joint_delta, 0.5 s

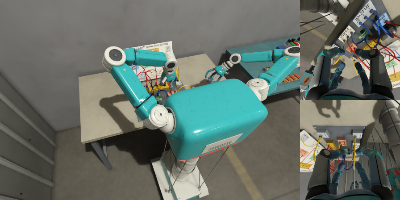R joints 78 93 -93 126 124 -38 -106, 360 -260 221, 9 61 -79, -69 61 39, 40, tips 0 -26 123, 27 0 123, 0 27 123, -27 0 123. L joints 114 52 -89 128 105 -65 1, 328 79 315, 12 -14 -98, 9 99 -13, 39, tips 0 26 123, 26 0 123, 0 -26 123, -27 0 123. Torso joints 556. Base. Camera -323 424 1075, 58 -20 -79, -31 -95 1

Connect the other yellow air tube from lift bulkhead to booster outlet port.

R582614545559479395703501i500500500m500500500r499500500 L398764537510538514117500t500500500i501500500m500499500r500500499
